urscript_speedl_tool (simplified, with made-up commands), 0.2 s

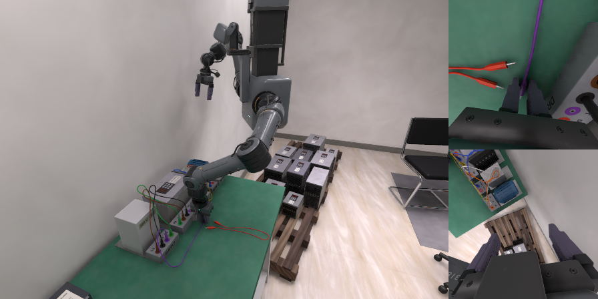R -136 334 1400, -16 98 -8, -74 -7 67, 94. L -114 802 855, 7 98 19, -93 0 37, 18. Base. Camera 817, -1 45 90, 100 2 0

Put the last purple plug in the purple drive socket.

right: speedl(in_tool([0.000, 0.000, 0.000, 0.00, 0.00, 0.00]), a=5)
right: rq_move(0)
left: speedl(in_tool([0.000, 0.000, 0.000, 0.00, 0.00, 0.00]), a=5)
left: rq_move(255)
set_base([0.000, 0.000, 0.00])
